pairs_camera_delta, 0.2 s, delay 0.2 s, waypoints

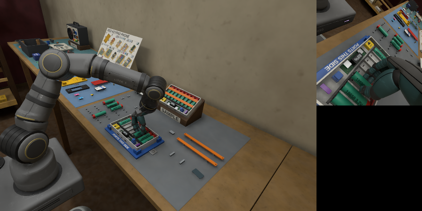R -71 102 740, 9 94 33, -67 -19 72, 14, tips 12 27 104, 20 53 105, 5 54 105. Base. Camera 508, 6 -85 -52

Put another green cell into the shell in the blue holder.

position x=+0 y=+0 z=+0 grip=+5 thumb thumb_x=+0 thumb_y=-2 thumb_z=+0 index index_x=+0 index_y=+3 index_z=+0 middle middle_x=+0 middle_y=+3 middle_z=+0 | base forward=+0 left=+1 turn_left=+0.0
